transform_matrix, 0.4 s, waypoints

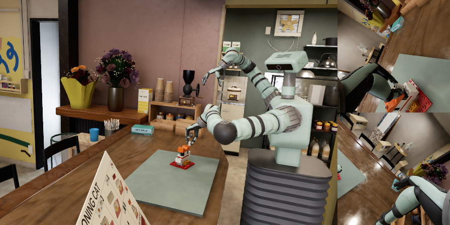R 420 -105 420, 0 0 -100, 100 0 0, 81, tips 13 -10 103, 18 89 104, 3 90 105. L 473 149 125, 7 20 -98, -96 30 -1, 4, tips 13 -27 104, 13 -51 105, 6 -37 53. Base. Camera 216 1400 526, 29 -94 -19, -95 -30 6
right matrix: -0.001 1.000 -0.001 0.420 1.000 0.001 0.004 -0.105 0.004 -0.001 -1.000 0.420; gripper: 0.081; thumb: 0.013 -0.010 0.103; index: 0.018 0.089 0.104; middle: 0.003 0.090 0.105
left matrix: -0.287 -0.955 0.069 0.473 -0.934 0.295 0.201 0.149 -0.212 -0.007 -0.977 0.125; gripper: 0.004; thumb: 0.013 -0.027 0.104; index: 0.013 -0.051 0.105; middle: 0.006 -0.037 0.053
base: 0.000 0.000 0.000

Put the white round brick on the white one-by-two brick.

right matrix: -0.001 1.000 -0.001 0.421 1.000 0.001 0.004 -0.104 0.004 -0.001 -1.000 0.420
left matrix: -0.296 -0.953 0.068 0.473 -0.932 0.303 0.199 0.153 -0.210 -0.005 -0.978 0.107; gripper: 0.000; thumb: 0.013 -0.034 0.102; index: 0.014 -0.045 0.104; middle: 0.005 -0.037 0.053
